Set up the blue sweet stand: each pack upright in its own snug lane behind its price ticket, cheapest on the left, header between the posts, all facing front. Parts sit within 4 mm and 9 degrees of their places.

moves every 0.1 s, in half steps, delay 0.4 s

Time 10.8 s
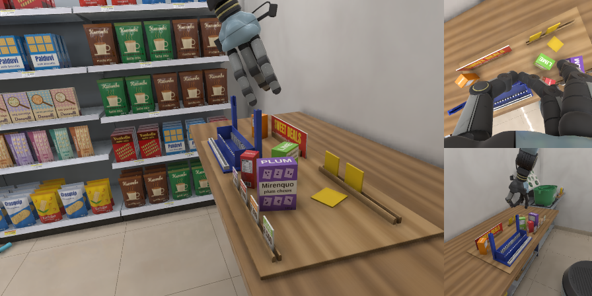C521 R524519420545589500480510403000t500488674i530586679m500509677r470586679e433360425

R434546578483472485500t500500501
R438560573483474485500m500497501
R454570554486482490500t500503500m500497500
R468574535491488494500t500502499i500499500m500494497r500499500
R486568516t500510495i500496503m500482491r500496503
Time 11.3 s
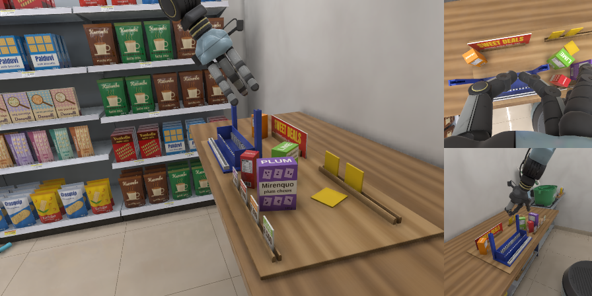C521 R509525438554584504505502400001t500486675i530622660m500511678r470622660e400377436

R495560503499498498500t500516492i500493506m500473485r500493506
R500536500t500510496i500492506m500483492r500492506
Rt500503499i500492506m500493497r500492506
Rt500499500i500492506m500499499r500492506
Ri500492505m500499499r500492505
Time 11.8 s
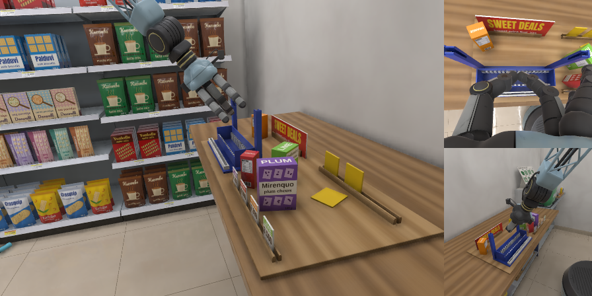C521 R501542449559580503516492402000t500489675i530622659m500507677r470622659e386397438

Ri500492505r500492505
Rt500494502i500497502m500505502r500497502
Rt500473508i500505497m500528508r500505497
Rt500446509i500513491m500546508r500513491
Rt500433501i500515489m500569500r500515489
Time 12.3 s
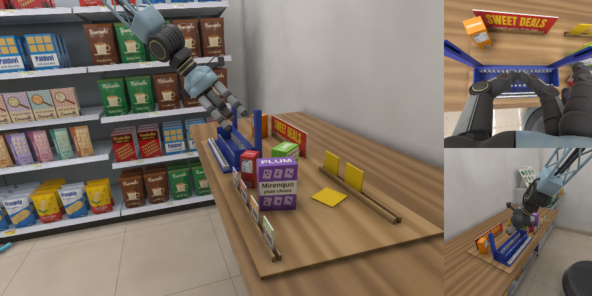C521 R501546449560580504516492402000t500487675i530609669m500508678r470609669e385402438

Rt500443494i500512490m500549497r500512490
Rt500467492m500537492
Rt500482493m500517494
Rt500491496
Rt500497498m500502498
